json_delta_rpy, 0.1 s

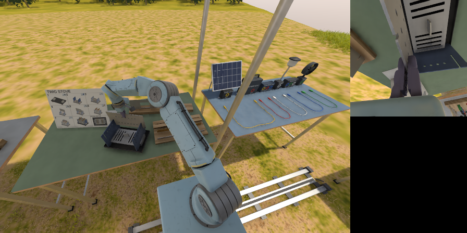R 608 346 207, 1 0 -100, -91 40 -1, 3. Base. Camera 18 164 742, 67 -18 -72, -26 -97 0

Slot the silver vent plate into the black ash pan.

{"arm": {"position": {"x": -0.2, "y": 0.0, "z": -11.8}, "grip": 0.00}}
